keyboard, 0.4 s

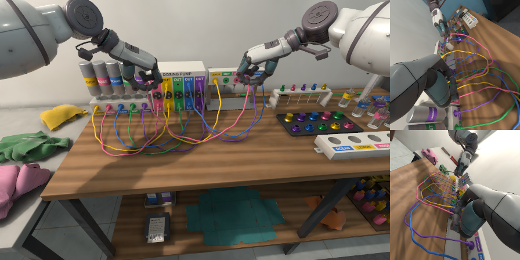R 190 266 610, -20 95 24, -98 -21 4, 0, tips 25 48 133, 27 66 137, 9 54 89. L -167 274 577, -1 97 23, -96 5 -27, 0, tips 24 -49 133, 28 -67 135, 9 -54 89. Base. Head -5 38. Camera 1248, 0 62 79, 100 0 0

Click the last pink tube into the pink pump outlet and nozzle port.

R> a3 f17 w34 i1 q3 j1 L> d8 f19 w35 i3 e6 l8
